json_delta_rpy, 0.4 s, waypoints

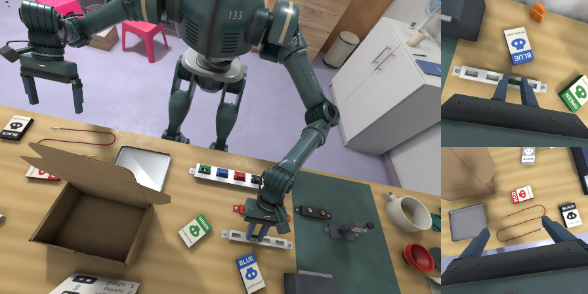R 458 -358 181, 50 4 -87, 7 -100 0, 110. L 648 285 48, 52 3 -85, 6 -100 0, 25. Base. Camera 776 89 676, -54 5 -84, -19 97 18

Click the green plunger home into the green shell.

{"right": {"position": {"x": -0.2, "y": 0.2, "z": 0.3}}, "left": {"position": {"x": -41.6, "y": -50.4, "z": 41.6}, "grip": 0.00}, "base": {"forward": 0.0, "left": -0.1, "turn_left": 0.0}}
